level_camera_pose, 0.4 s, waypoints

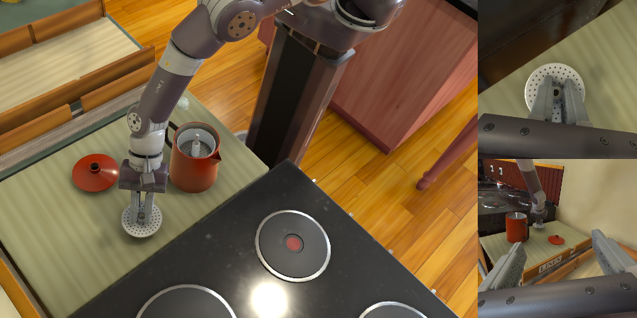R -164 648 1033, -3 7 -100, -94 -33 0, 94. L -81 876 438, -2 85 -53, -100 0 3, 17. Base. Camera 930, 12 81 57, 99 -15 0
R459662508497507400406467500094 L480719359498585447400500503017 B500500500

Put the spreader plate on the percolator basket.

L492683377483585450405499531000
